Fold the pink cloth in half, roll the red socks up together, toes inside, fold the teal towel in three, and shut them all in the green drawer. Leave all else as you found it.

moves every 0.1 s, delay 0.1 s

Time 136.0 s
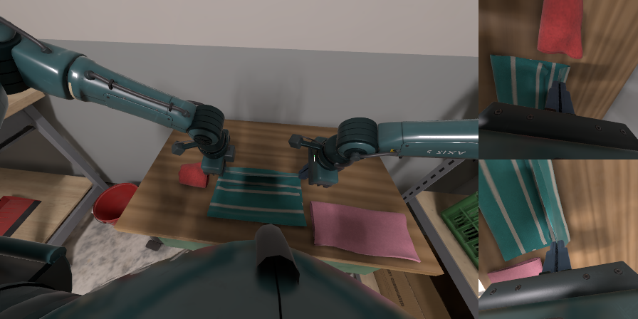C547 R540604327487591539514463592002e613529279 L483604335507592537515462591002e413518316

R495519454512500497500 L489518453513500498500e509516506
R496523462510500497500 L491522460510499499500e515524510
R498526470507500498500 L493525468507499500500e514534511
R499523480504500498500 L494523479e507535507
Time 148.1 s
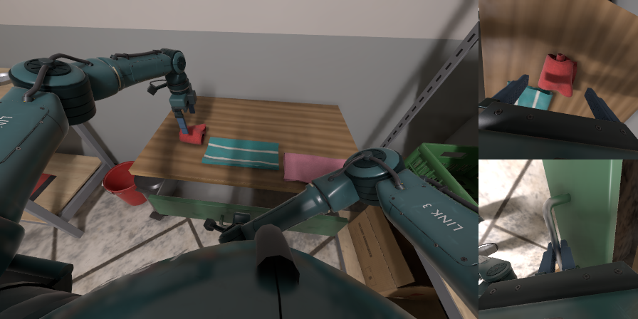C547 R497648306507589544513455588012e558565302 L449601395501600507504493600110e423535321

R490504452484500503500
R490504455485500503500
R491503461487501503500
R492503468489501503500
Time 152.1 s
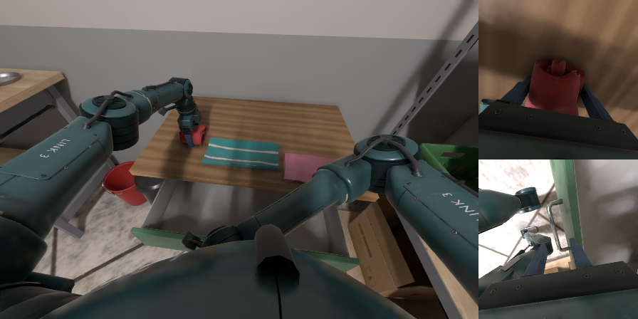C547 R493623280503598518514482597044e559558304 L450621398501600506505494600084e436550322

L500501502501500500490
L500501501501500500490
L500502500501500500490
L499502501501500500490
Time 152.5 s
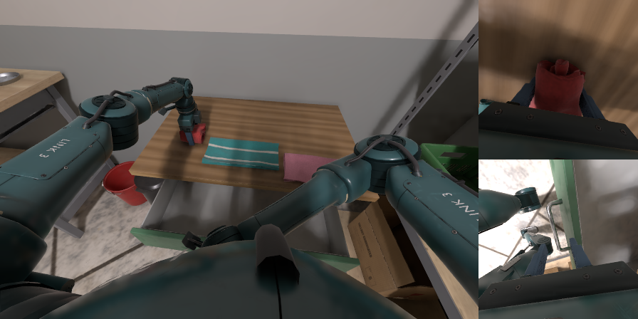C547 R493623280503598518514482597044e559558304 L450621398501600507506493600064e435550322

L499502500500500500490
L500502502500500500490
L500502501500500500490
L500502501501500500490
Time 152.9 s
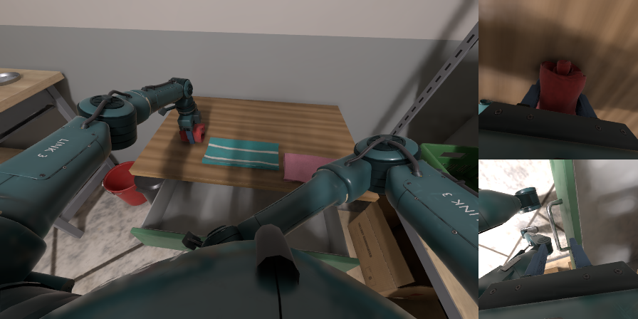C547 R493623280503598518514482597044e559558304 L450621398501600506506494600050e436551322

L500501501501500500490
L500501502501500500490
L500502501500500500490
L500502501500500500490
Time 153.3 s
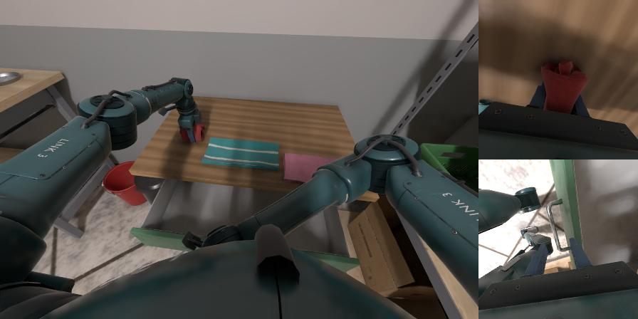C547 R493623280503598517514482597044e559558304 L450621398501600507505493600033e436550322

L500501500500500500490
L500502500500501500490
L499502500500501500490
L500502499500500500490
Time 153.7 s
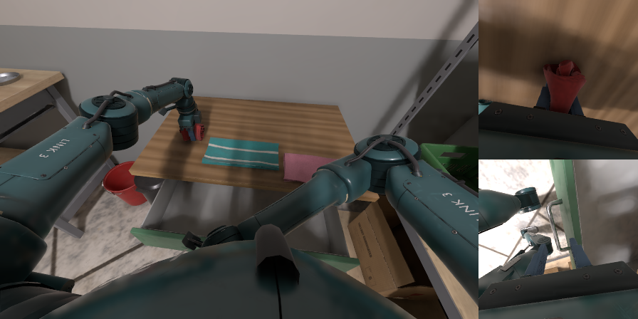C547 R493623280503598518514482597044e559558304 L450622399501600507506493600021e436551322

L500502499500500500490
hold
hold
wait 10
R503495507500497500500 L500499499
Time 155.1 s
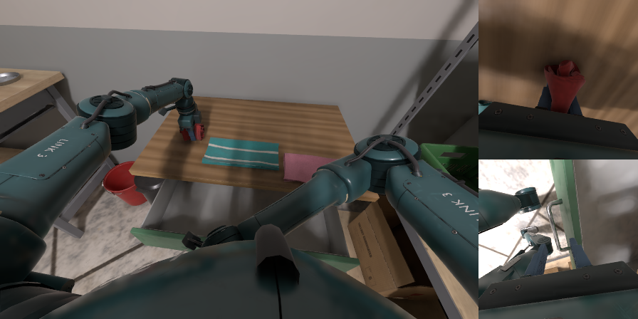C547 R493623280503598518514482597044e559558304 L450622399501600508506492600020e435550322

R506488516500492499500 L500496499499500500500
R511480528499486498500 L500491499
R515474537499482497500 L501486499
R518470544500479496500 L500482495499497500500
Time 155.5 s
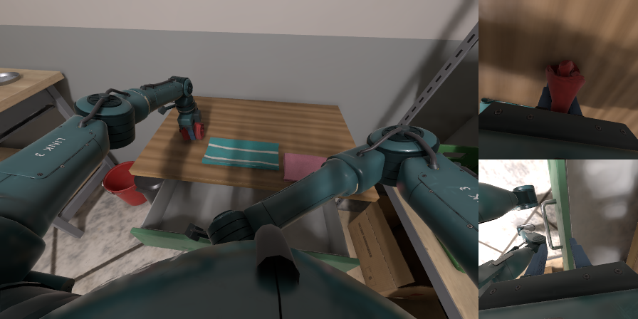C547 R497616289502598518499482598044e567548305 L450619398501600507506493600019e433548322

R519470546500477496500 L501482488498493500500
R519474547500476496500 L502482476498487500500
R519478546500477497500 L503483465497482500500
R519482545500477497500 L503484456496476499500
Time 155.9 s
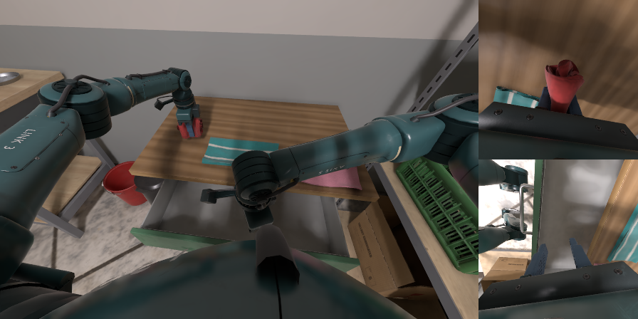C547 R505605309502598519465483592044e579536302 L450612391500600505492495600019e418539320

R519485546500476496500e510492496 L503485448496471499500e461477485
R517490543500478496500e511491495 L502489442496468500500e462477482
R516495537500481497500e508492496 L499494440497468500500e464484480
R514498533500483497500 L497498439498468500500e465492478
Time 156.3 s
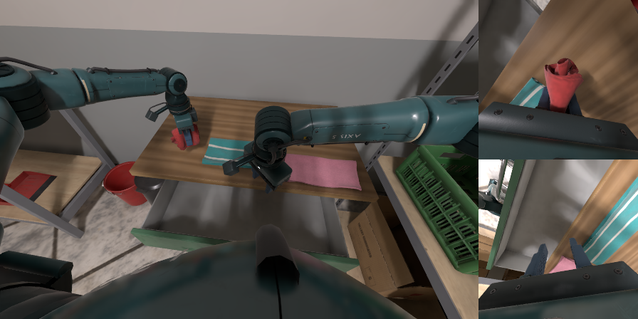C547 R513599327501598519436486576044e585533300 L451606368500600501451499587019e401531312

R513500531500484497500 L497498440499467500500e468492477
R513502530501484497500 L496500440499467500500
R514503531501484497500 L496501442499468500500
R515506535501482497500 L496506450499472500500
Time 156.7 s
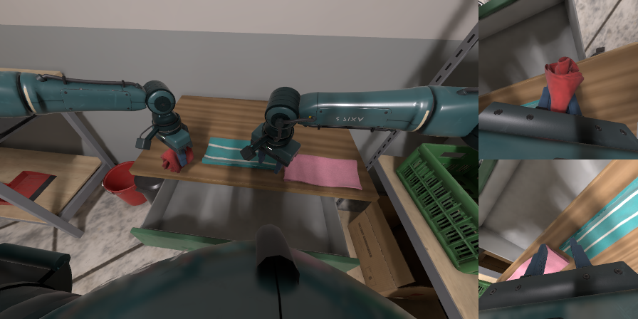C547 R519599341501598520419489558044e586533300 L450606342500600500417500556019e388529302

R516510540501480497500 L496513460499476500500
R518515544500478496500 L496522470499479500500
R519518546501477496500 L497528479499483500500e496509497
R516515537501481496500 L498534487499488500500e502511503
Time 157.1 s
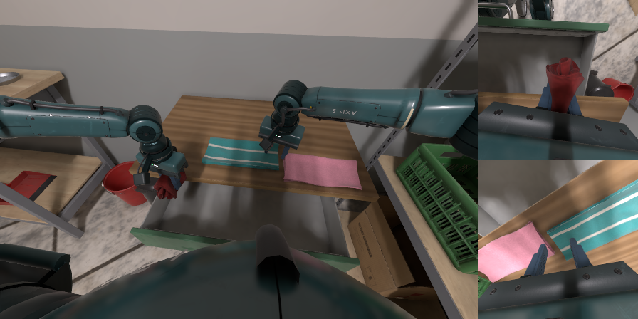C547 R526604359500598520405493531044e582538301 L448613327500600500403500525019e383533298

R511510526501486497500 L500539492500492500500e506515507
R505506514501492499500 L500544495500495500500e508517510
L502546497e512520511
L505543499e515520513
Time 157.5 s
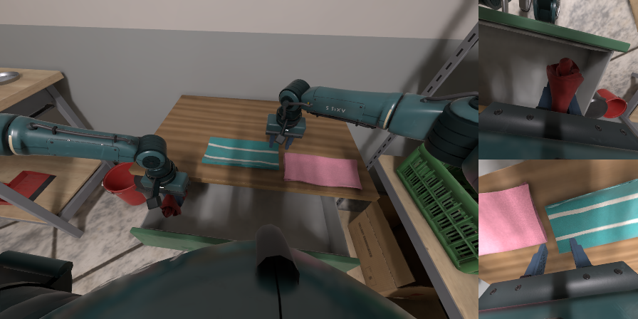C547 R530608368499598521401496514044e580540302 L448630323500600499401500515019e387539302

R500500500 L507539498
L511532498
L515524498
L516519498
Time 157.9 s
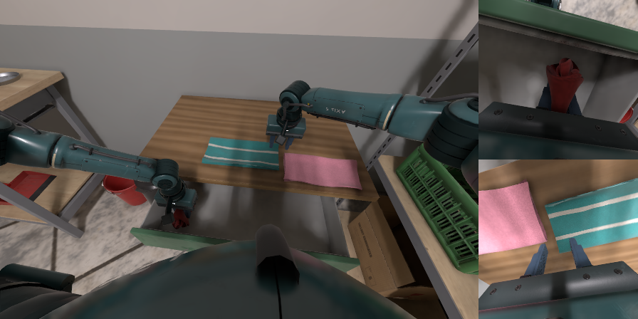C547 R530609368499598521401496514044e580540302 L452647322500600499401500515019e394548307

L513518498
L509514499
L505510499
L502505500
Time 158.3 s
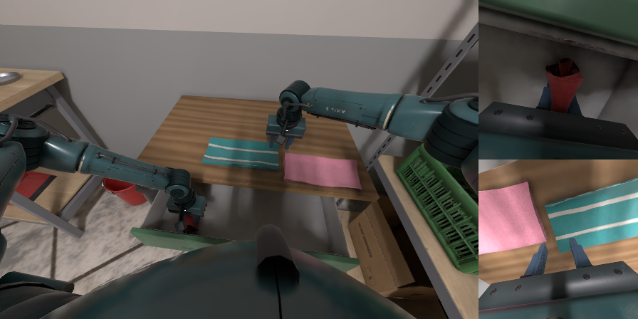C547 R530609368499598521401496514044e580540302 L457654322500600499401500515019e399553310

L500502500500499500500
hold
L500500499
hold
hold
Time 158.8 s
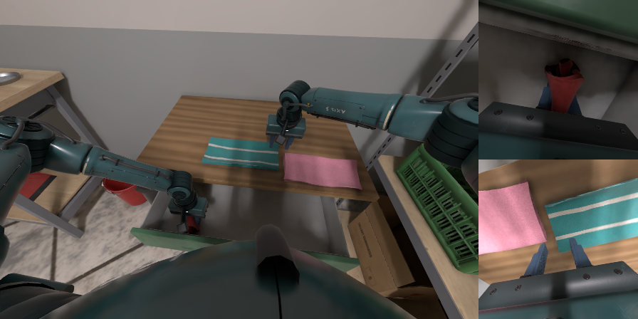C547 R530609368499598521401496514044e580540302 L457654322500600499401500515019e399553310

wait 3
L500500500500500500540
L500500500500500500540
L500500500500500500540
L500500500500500500540
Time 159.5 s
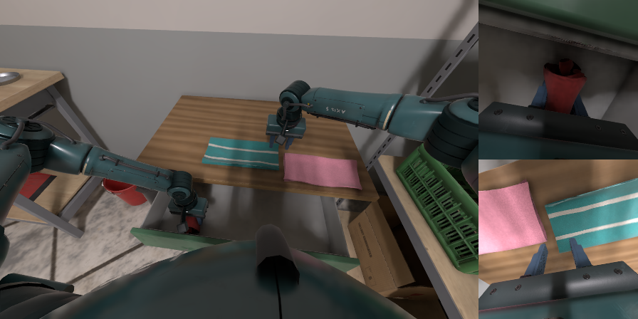C547 R530609368499598521401496514044e580540302 L457655322500600499401500515042e399553310

L500500500500500500539
hold
hold
hold
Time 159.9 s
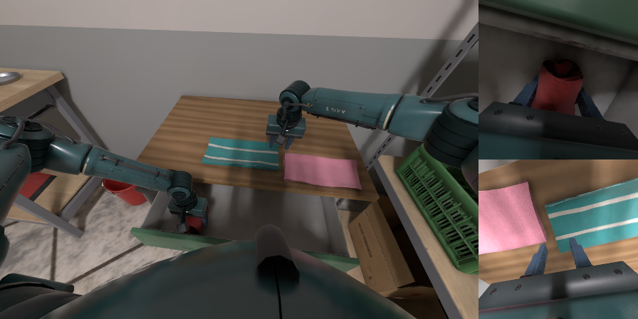C547 R530609368499598521401496514044e580540302 L457655322500600499401500515078e399553310

hold
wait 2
L499500501
L498499501
L497499501
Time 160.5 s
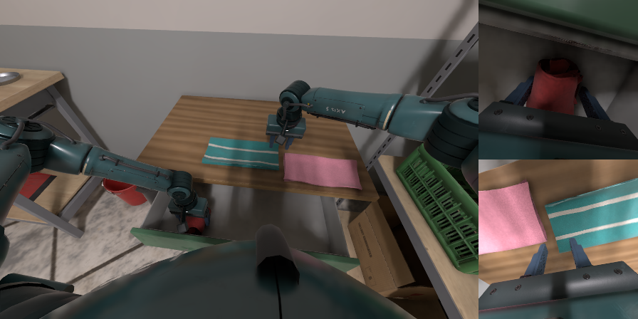C547 R530609368499598521401496514044e580540302 L457654322500600499401500515086e399553309

L496498501
L495498501
L494498501
L494498501501499500500
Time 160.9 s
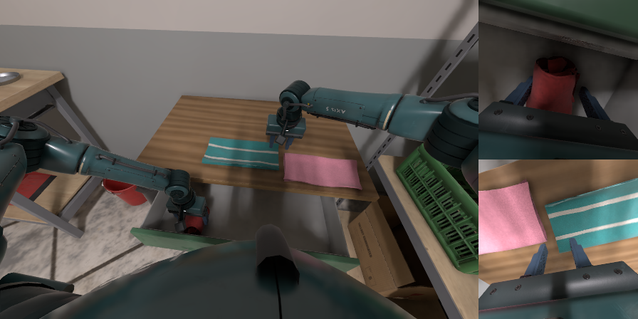C547 R530609368499598521401496514044e580540302 L455654322500600499401500515086e397552308

L495496502
L495491502e492499494
L495484502e489497492
L496476500e488489493
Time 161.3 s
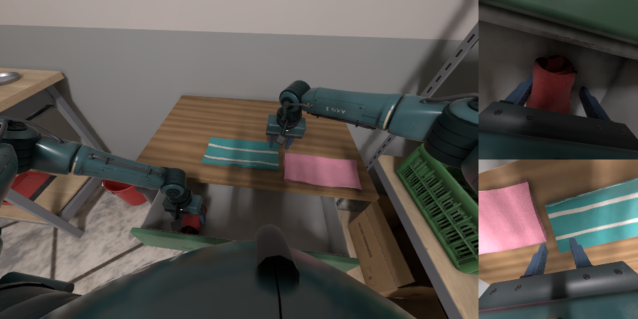C547 R530609368499598521401496514044e580540302 L453651323500600500401500514086e393551306

L497468501
L497459501
L498452500
L499449500500501501500
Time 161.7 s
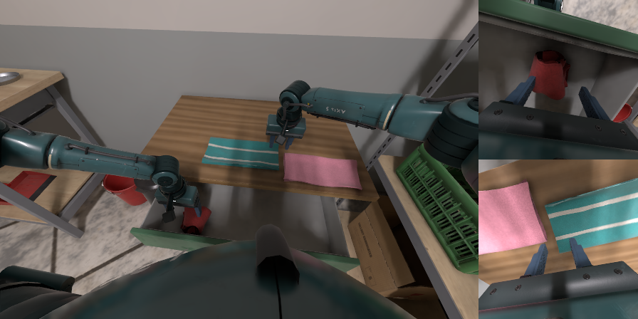C547 R530609368499598521401496514044e580540302 L451635323500600500401500514086e387543302

L500451500e491478493
L501461500e494481494
L500475500
R499500500 L500489500
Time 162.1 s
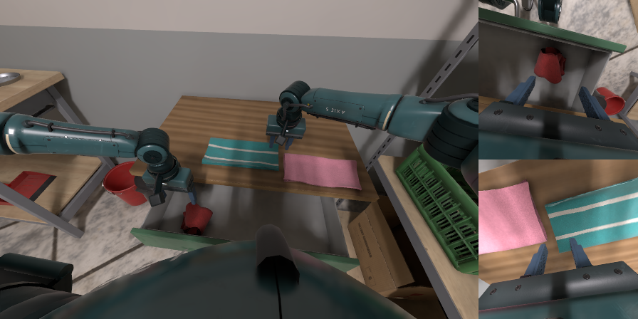C547 R530609368499598521401496514044e580540302 L451617323500600501401500515086e384536299

L500496501
hold
hold
L502494507500500500460
